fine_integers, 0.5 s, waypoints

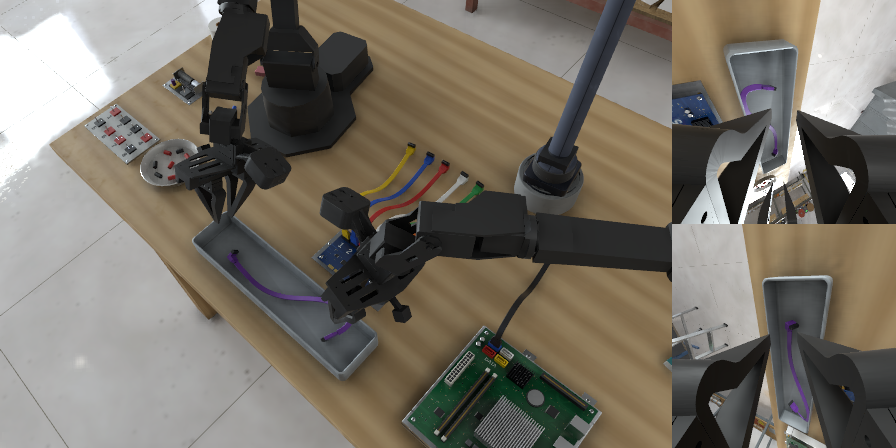R 353 -378 93, 43 4 -90, -90 11 -42, 25. L 394 -128 104, 36 -41 -84, 88 -16 45, 23. Camera 608 101 767, -40 -39 -83, -57 81 -11
35347,-37764,9257,-18489,20492,-3754,2473,39365,-12807,10376,20398,15583,533,2285

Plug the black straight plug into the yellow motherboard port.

33543,-38394,14446,-18425,20501,-3693,2473,35953,-7360,16093,25121,10836,1622,2285
